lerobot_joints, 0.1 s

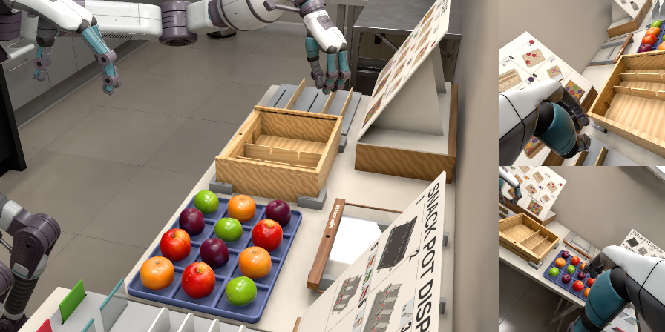R joints 145 58 -72 133 84 -98 73, 576 -172 1101, 0 0 -100, 100 0 0, 119, tips 21 -14 152, 30 130 154, 6 130 155. L joints 107 46 -47 77 78 -75 -14, 925 320 936, 5 -3 -100, -80 59 -6, 16, tips 21 -40 153, 34 -75 154, 9 -76 154. Torso joints 271. Base. Camera 1154 -966 1459, -27 82 -50, 95 31 -1
{"right_j1.pos": 144.5, "right_j2.pos": 58.2, "right_j3.pos": -71.5, "right_j4.pos": 132.8, "right_j5.pos": 84.2, "right_j6.pos": -98.2, "right_j7.pos": 72.6, "right_grip.pos": 100, "right_thumb_x.pos": 21.3, "right_thumb_y.pos": -13.6, "right_thumb_z.pos": 151.9, "right_index_x.pos": 30.0, "right_index_y.pos": 129.6, "right_index_z.pos": 153.6, "right_middle_x.pos": 5.7, "right_middle_y.pos": 130.3, "right_middle_z.pos": 154.5, "left_j1.pos": 107.2, "left_j2.pos": 45.6, "left_j3.pos": -47.2, "left_j4.pos": 77.2, "left_j5.pos": 78.5, "left_j6.pos": -74.7, "left_j7.pos": -13.7, "left_grip.pos": 13, "left_thumb_x.pos": 20.9, "left_thumb_y.pos": -39.8, "left_thumb_z.pos": 153.2, "left_index_x.pos": 33.7, "left_index_y.pos": -75.5, "left_index_z.pos": 154.4, "left_middle_x.pos": 9.0, "left_middle_y.pos": -76.3, "left_middle_z.pos": 154.3, "t1.pos": 271.4, "forward.pos": 0.0, "left.pos": 0.0, "turn_left.pos": 0.0}

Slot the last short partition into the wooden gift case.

{"right_j1.pos": 144.6, "right_j2.pos": 58.1, "right_j3.pos": -71.5, "right_j4.pos": 132.7, "right_j5.pos": 84.2, "right_j6.pos": -98.3, "right_j7.pos": 72.6, "right_grip.pos": 100, "right_thumb_x.pos": 21.2, "right_thumb_y.pos": -13.5, "right_thumb_z.pos": 151.9, "right_index_x.pos": 30.0, "right_index_y.pos": 129.5, "right_index_z.pos": 153.6, "right_middle_x.pos": 5.7, "right_middle_y.pos": 130.2, "right_middle_z.pos": 154.5, "left_j1.pos": 107.6, "left_j2.pos": 47.2, "left_j3.pos": -47.9, "left_j4.pos": 77.3, "left_j5.pos": 73.9, "left_j6.pos": -73.4, "left_j7.pos": -5.7, "left_grip.pos": 13, "left_thumb_x.pos": 20.9, "left_thumb_y.pos": -39.9, "left_thumb_z.pos": 153.2, "left_index_x.pos": 33.7, "left_index_y.pos": -76.1, "left_index_z.pos": 154.4, "left_middle_x.pos": 9.0, "left_middle_y.pos": -76.3, "left_middle_z.pos": 154.3, "t1.pos": 270.4, "forward.pos": -0.1, "left.pos": 0.0, "turn_left.pos": 0.0}
